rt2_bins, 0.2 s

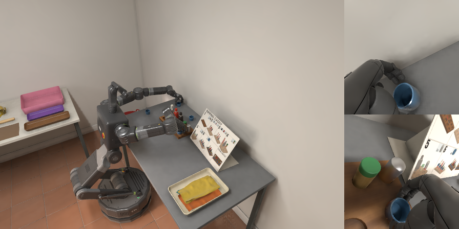R 548 -175 43, 0 0 -100, 64 -77 0, 40, tips 15 19 124, 24 73 125, 6 74 125, -10 43 56, -22 42 51. L 783 223 33, 1 -1 -100, -98 -20 -1, 64, tips 15 -7 124, 24 -87 126, 6 -87 126, -10 -40 66, -21 -40 59. Base. Camera -231 -1437 1281, 40 71 -58, 86 -50 -2

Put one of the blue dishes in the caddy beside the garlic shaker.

0 128 128 128 128 128 128 185 127 117 131 129 134 129 128 134 131 128 128 128 128 128 128 128 128 128 128 128 128 85 128 128 128 128 128 128 128 128 128 128 128 128 128 128 128 128 128 128
